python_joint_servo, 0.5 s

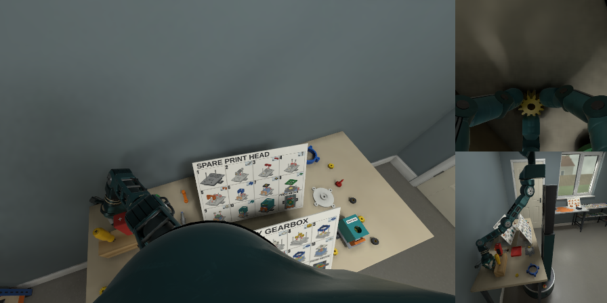R joints -33 39 33 41 -77 77, 443 318 16, 0 0 -100, 56 -83 0, 21, tips 0 -18 152, 16 9 151, -16 9 151. Torso joints 822. Base. Camera 100 -17 856, 55 -13 -82, -23 -97 0
arm.servo_j([-0.570, 0.678, 0.572, 0.723, -1.343, 1.339])
arm.gripper.move(0.021)
arm.move_thumb(0.000, -0.018, 0.152)
arm.move_index(0.016, 0.009, 0.151)
arm.move_middle(-0.016, 0.009, 0.151)
torso.move(0.822)
base.move(0.000, 0.000, 0.000)

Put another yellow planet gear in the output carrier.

arm.servo_j([-0.607, 0.593, 1.014, 0.583, -1.611, 1.571])
arm.gripper.move(0.006)
arm.move_thumb(0.000, -0.008, 0.146)
arm.move_index(0.004, 0.002, 0.144)
arm.move_middle(-0.004, 0.002, 0.144)
